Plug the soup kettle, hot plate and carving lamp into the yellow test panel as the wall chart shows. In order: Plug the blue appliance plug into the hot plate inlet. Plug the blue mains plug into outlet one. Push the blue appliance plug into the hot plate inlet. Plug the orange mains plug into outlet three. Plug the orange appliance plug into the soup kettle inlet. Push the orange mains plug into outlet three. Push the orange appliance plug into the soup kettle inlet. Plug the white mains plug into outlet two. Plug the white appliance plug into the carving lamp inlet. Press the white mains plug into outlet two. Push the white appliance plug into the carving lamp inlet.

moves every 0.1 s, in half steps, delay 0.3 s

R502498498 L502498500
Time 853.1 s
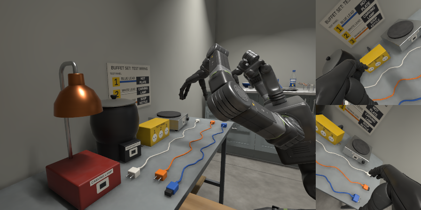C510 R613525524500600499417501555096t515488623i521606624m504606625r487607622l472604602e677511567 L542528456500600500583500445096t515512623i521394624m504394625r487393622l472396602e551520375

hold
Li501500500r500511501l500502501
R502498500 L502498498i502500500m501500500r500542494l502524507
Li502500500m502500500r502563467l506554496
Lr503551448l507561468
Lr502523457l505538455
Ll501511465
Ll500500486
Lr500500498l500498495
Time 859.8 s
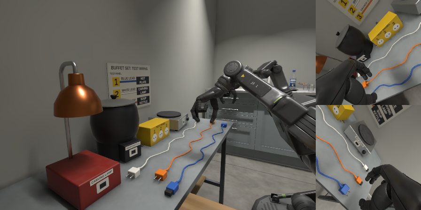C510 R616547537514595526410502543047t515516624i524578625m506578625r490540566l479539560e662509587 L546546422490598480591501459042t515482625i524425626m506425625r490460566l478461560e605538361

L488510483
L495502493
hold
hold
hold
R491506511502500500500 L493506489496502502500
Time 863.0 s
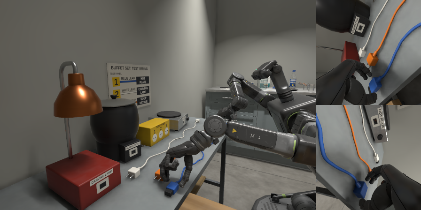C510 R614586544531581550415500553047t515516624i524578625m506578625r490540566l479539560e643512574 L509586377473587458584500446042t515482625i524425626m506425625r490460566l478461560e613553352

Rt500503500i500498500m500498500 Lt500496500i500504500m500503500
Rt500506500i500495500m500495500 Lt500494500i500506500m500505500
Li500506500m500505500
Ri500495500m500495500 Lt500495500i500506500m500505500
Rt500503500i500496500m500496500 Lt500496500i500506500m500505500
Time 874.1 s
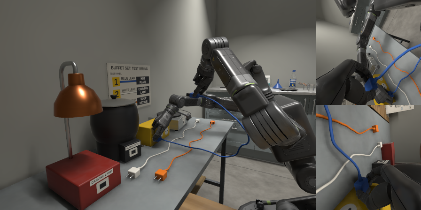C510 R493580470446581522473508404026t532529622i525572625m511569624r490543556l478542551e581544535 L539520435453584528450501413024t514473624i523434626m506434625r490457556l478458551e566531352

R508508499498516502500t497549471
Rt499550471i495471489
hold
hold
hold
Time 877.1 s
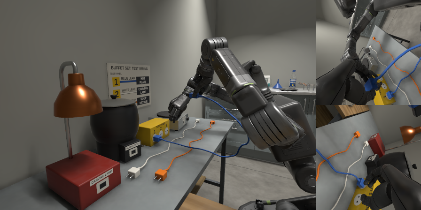C510 R519559473466591524441499419022t516527624i524563625m507565625r490540566l479539560e591525547 L539520435453584528450501413024t514473624i523434626m506434625r490457556l478458551e567531352

Rt500504500i500494500m500496500 B506491483
Rt500504500i500494500m500496500 B512480464
Rt500504500i500494500m500495500 B516471448
Rt500504500m500495500 B517468442
Rt500504500m500495500 B517470446
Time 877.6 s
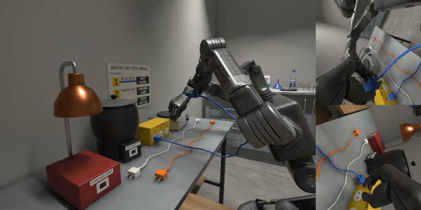C510 R520558479466591526439500421008t515533624i524555626m507559625r490540566l479539560e592525550 L539520440454584530447501415024t514473624i523434626m506434625r490457556l478458551e565531355

Rt500504500m500496500 B513478460
Rt500505500 B506489480
Rm499500500
Rt501511496i498494498m499495498r500500499l500500499
Rt503528486i496485493m498485492r500500497l500500498
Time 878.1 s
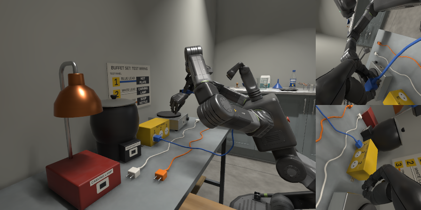C510 R525559523471591530426499433000t515539624i524551626m507552625r490540566l479539560e610525578 L537520482460584536433500425024t514473624i523434626m506434625r490457556l478458551e548531392

Rt506539476i494479489m498480487l501500497
R501500508498500500500t504530483i494485492m498485491r500500497l501501497
Rt502514493i496496497m499493496r500500497
Rt502510495i499496498m499495497r500500497l501501498
Rt501501499i500498500m499499500r500500497l500500498
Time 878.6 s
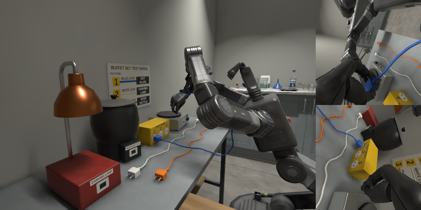C510 R525559522471591530426499433000t515548622i524546624m506548624r490540564l479539557e611525579 L537521480460584536433501425024t514473624i523434626m506434625r490457556l478458551e547531393

Rt499495500i500501501m499501501r500500497l500500498
Ri500501500l500500498
Rm500501501r500501499l500501499 L504498502
R509498515496502498500 L509506513
R517498534492506495500r500501501l500500501 L514516527500498500500
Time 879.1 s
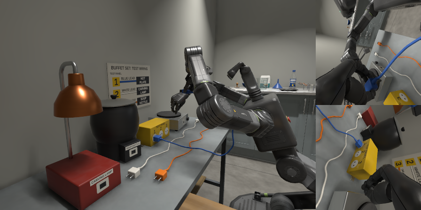C510 R525559522471591530426499433000t515545622i524550626m505549625r490540559l479540554e611525579 L537520481460584537433501425024t514473624i523434626m506434625r490457556l478458551e547531393

R526500563489512493500t500499500 L523530550498494500500
R534500584483514488500r500500501l501499501 L532544569498492500500
R543502602479518486500i502504501r500500501l501500501e551524561 L539554582498490498500
R546502611477520484500t500499500e561524562 L540558588500490498500t504471490i499515495m499512496e485490533
R548500613477520484500e563524558 L542560590500490498500t505467488i498517494m499514495
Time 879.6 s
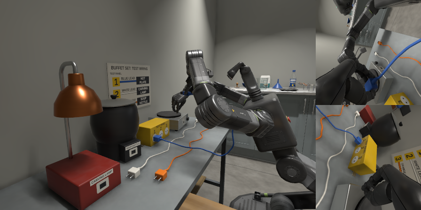C510 R528559530476593526423498437000t514543622i524547625m505550625r490541559l478540554e614527584 L540525487459584535435500424024t514473624i523434626m506434625r490457556l478458551e546531395

R548502613477520484500e560528552 L544562592500490500500t505464485i498519493m499516493
R546502609477518484500e554526543 L542562594498490498500t506463484i497520493m499517493
R541502600479518486500e547524534 L540562594498490498500
R533500579483514488500e538520526 L540562592500490498500
R525502555489510491500e525516516 L540562590500490500500
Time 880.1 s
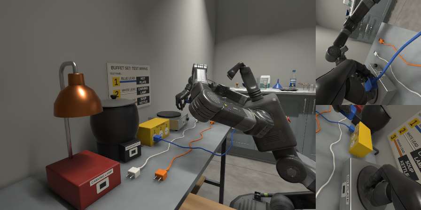C510 R540560556492599511413498450000t514543621i524547625m505550626r490541560l479540555e628533599 L549540509457585530442500419024t515473624i525435626m506434625r490457556l478458551e542528405

R515500530e511506507 L536558586500490498500
L533552579500490498500
R502496500500502500500 L528540563500492498500
L520528544
L510514525t505464485i497519493m500515494
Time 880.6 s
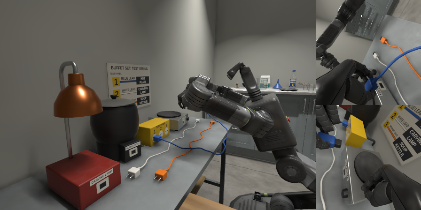C510 R546561571500600500409500458000t514543621i524547625m505550626r490541560l479540555e637537605 L557555531457587525449500414024t515473624i524434626m505434625r490457556l478458551e538522424

L503506508502498500500t503472490i498515495m500511496
Lt503473491
hold
L502496498
Rm500499499
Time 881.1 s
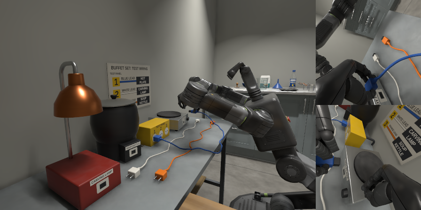C510 R546561571500600500409500459000t514543621i524547625m505550626r490541560l479540555e637537605 L561561539456587524452500412024t515473624i525434626m505434625r490457556l478458551e537521436

hold
R500498498 L500496496
R500498496
hold
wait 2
R500506498 L500512500
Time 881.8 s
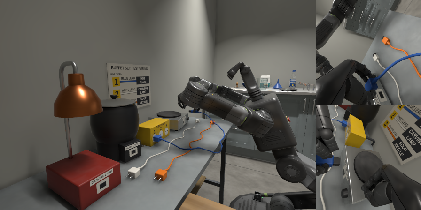C510 R546561571500600500409500459000t514542621i524547625m505550625r490541560l479540555e637537605 L561561539456587524452500412024t515473624i525435626m505434625r490457556l478458551e538521436

R500514498 L498528500
R500520500 L494550501502500498500
R500520500 L490562503504498498500
R500518498 L490572503504498498500e484538503
R500514498 L489568505504498498500e488534503
R502508498 L488554505504500498500
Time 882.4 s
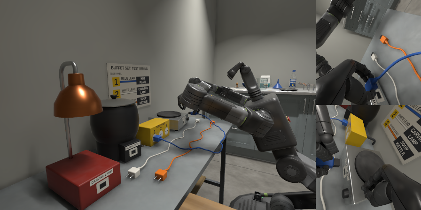C510 R545563570500600500409500459000t514542621i524547625m505550625r490541560l479540555e637538605 L560566539456587524452501412024t515473624i525435626m505434625r490457556l478458551e536524436

L485534507
L481516508
Ri501503501 L481506508
L483500508
L487498507
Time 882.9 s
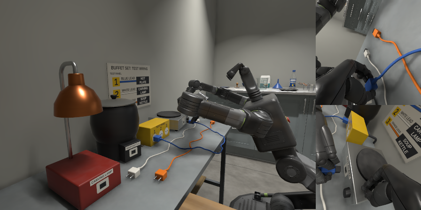C510 R545567570500600500409500459000t514542621i524547625m505550625r490541560l479540555e637540606 L557581541458587527453504412024t515473624i525435626m505434625r490457556l478458551e533532436

L489498505
L489498505
L486496505500502500500
L484496503502504500500
L488496501502504500500
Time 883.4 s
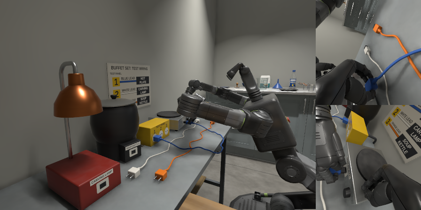C510 R545567570500600500409500459000t514542621i525549625m505550625r490541560l479540555e637540606 L553582543457586527453504412024t514473624i525435626m505434625r490457556l478458551e533533437

Ri500501500 Lt504469488i497517494m500513494
Rt500500501 L492498501t504466486i496519493m500515494
Lt504462483i496520492m500517492
Rm501499500 Li496521492
R500506498t500501500 L492498503500500502500t503463484
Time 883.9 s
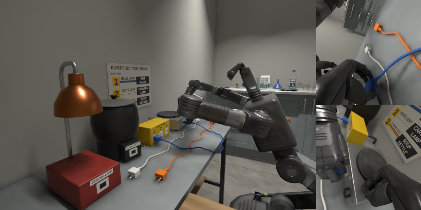C510 R545567570500600500409500459000t514542621i525548625m505550625r490541560l479540555e637540606 L551582543458587528451505413024t516473624i525434626m506434625r490457556l478458551e533534436

R500520500 L487496507498500504500
R502528500 L481496508497502506500
R502526500 L475496510497506506500
R502518500 L479498508500508502500
Re500502500
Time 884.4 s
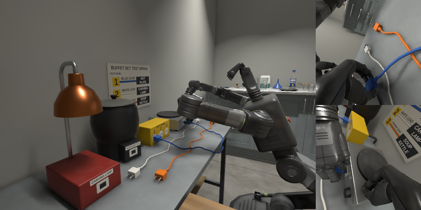C510 R545568570500600500409500459000t514542622i524548625m506550626r490541560l479540555e637541606 L550582544458587527450504413024t517473624i525434625m507434625r490457556l478458551e533534437

Rt501514494i499496498m499493497 L482498504502500502500t501463483i495520493m498517492
Rt504527486i496489494m499487492r500500499 L484498505
R502516500t505534481i495486492m499484490r500501498l500500498
Rr500501497
R502510502t505529483i495489493l500501498 L486498505t499481494i499512497m500509496
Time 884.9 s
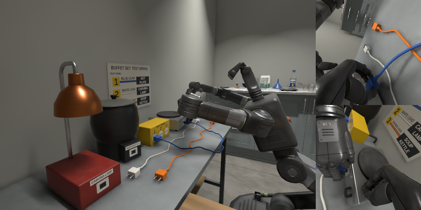C510 R545570570498600500409499459000t514542622i524547624m505549624r490541560l479540555e638541606 L549581544458586528446501416023t519472624i525433626m507434625r490457556l478458551e533534437

R502502504t505529483i496487493r499501498l500501498 L490498503t500501500i500501500m500501500
Rt506529483r499501498 L494498501500498500500i500499500m500499500
R502506502 L500498498500500500500t498502500m500499500
R504510500 L517498492500498500500t499501500i500498500m500498500
L534500483500492502500t499502500i500498500m500498500e506484503
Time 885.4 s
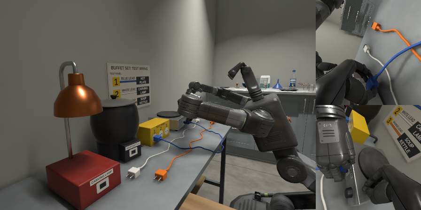C510 R545570570499600500409499459000t514548621i522546624m506549624r490542557l478541552e638542606 L548581544458586528446501416025t521472624i525432626m507433625r490457556l478458551e533534437

Rt504525485i497489494m498486491r500501499l500501499 L548506480498486502500t498508500i500493500m500492500r500502503l501502502e505480507
Rt503518490i498493496m499489494r500501498l500501498 L552508479498482500500t497507500i500495499m500494500r500503504l500501503e507482515
R502510500t501510495i501496499m498494498r500501498 L542508482498486500500t496496501i499508500m500505500r500502510l501503508e505486512
Rt501501498i503500501m498498500r500501498l500501498 Lt497495501i499507500m500505500r500501508e501496506
Rt499494501i502505502m498501502l500500499 L504498496500498500500t498495500i500506500m500506500
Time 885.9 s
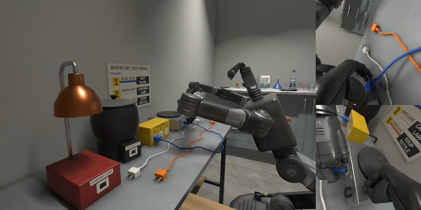C510 R545570570499600500409499459000t514549621i522546624m506549624r490543556l478542551e638541606 L552582542456586525451500413034t519477624i524428626m506429625r490457557l478458551e533532437

Rm500502502r500499502l501499502 L498498502t499494500i500507500m500506500
Rt500496501r500498504l501498504 Li500507500
Rt499497500i502505502m500503502r500498505l501498504 L498498502t500495500i500507500m500506500
Rt499497500l501499503 Lt500495500i500508500m500506500
Rt499496500i503505502r500500502l501499502 L498498500t500495500i500507500m500506500
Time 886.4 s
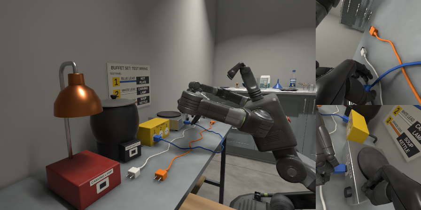C510 R545570570499600500409499459000t514545621i524546624m504548624r490544554l478542549e638541606 L557583540455586522456500410026t515474625i524434626m506433626r490460566l479461559e534531439

Rm499503502 Lt500495499i500508499m500506499
Ri503505502m499504502r500500501l500500501 Lt500494500i500508499m500506500
L500498500t500494500i500507499m500506500
Lm500500499
Lt500490497i498505498m499506497
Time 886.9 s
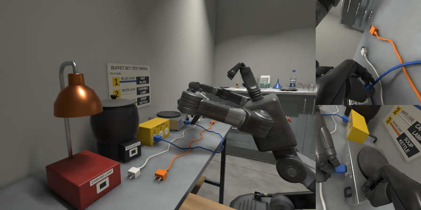C510 R545570570499600500409499459000t514544620i525546624m504548624r490542560l479540554e638541606 L557583540455587522456500410007t515467625i524446626m506442626r490460566l479461559e534531439

L498500500t502474490i496512495m499513494r500500497l500499498
L492500501t504462482i493518492m498519491l501500497
L484498505500498502500t503464483i494516492m498516491r500500497l501500497
R504518496 L477498506t502469487i494513494m498513493r500500497l501500497
R504524496 L471498507t502468486m497514493r500500497
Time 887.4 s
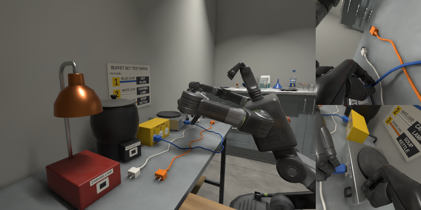C510 R545570571499600500409499459000t514544620i525547624m504549625r490542560l478540554e638541606 L557583540455587522456500410002t516466626i524451625m506446625r490460566l479461559e534531439

R507528495500498496500 L467500511t501473489i494513494m496513494r500500497l500500498
R509530493i501504501 L461500510502496502500t500478492i495510496m496510496l500499498
Rm500502501 L461500508t499481493i495509496m498510496r500499499l500499499
Ri501503501 L461498504t500480493i495510496m500511495
Rt499499501 L468498503t500479492i495510496m499512495r500498499
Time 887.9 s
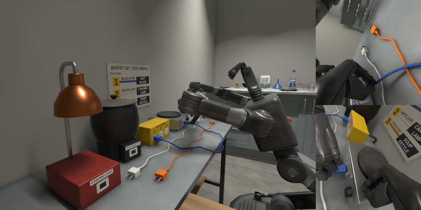C510 R546570570498600500409498459000t514543620i525547625m504550625r490542560l478540554e638542606 L556583541455587522456500410001t518464625i526451625m508446626r490460561l479461555e534531439

Rt499500501 L470498503t499482494m499510496
Rm500501501 L469498505t499484495i497509497m499510496r500499500
L471498507t498489496i498507497m499508497r500500501l500500501
R500526502 L480502504t498490497i499507498m499507498r500501502l500500502
R496522504 L488504501e502494500
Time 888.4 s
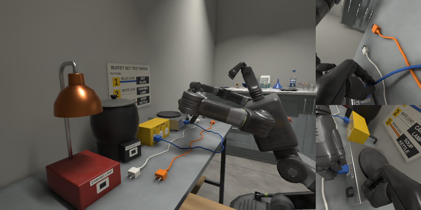C510 R546570570498600499409498459000t513543621i525547625m504550625r490542560l478540554e639542607 L555582542456587522456500410001t518463625i524450626m507444626r490458559l479460554e533532439

R494518503i501503501 L496506498500498502500r500501502
R496512504i501503501 L503506494m499507497l500500501
R498512504 L505506494498500500500
Rm500502502
hold
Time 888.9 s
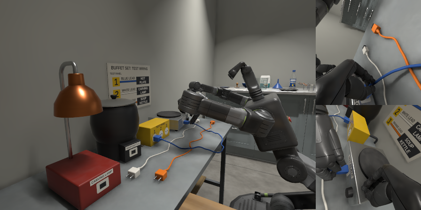C510 R546570570499600499409499458000t513542621i524546624m504549624r490542560l478540554e638542606 L555582542455586522457500410002t517464625i526450626m507445626r490459562l479460555e534530439

hold
R502494500t500498500i502504501m500504502r500499501l501500501 L500500496500500500500t499492497i497504498m499505498
R504474500502502498500t500496500i501506502m500506502r500500502 L500498498t499502499i500493501m500495500r500500502l500500501
R513452507504504500500t499488501i501513502m499513502r500500503l501498503 Lt499515500i500479501m500482500l501501503
R533438515508508501500t500481502i500521502m500519501r500501503l500498503 Lt499520500i500477500m500478500
R561458532514516501500t500479502i500521500m501521500r500500502e553470513 Li500480499m500482499r500500502
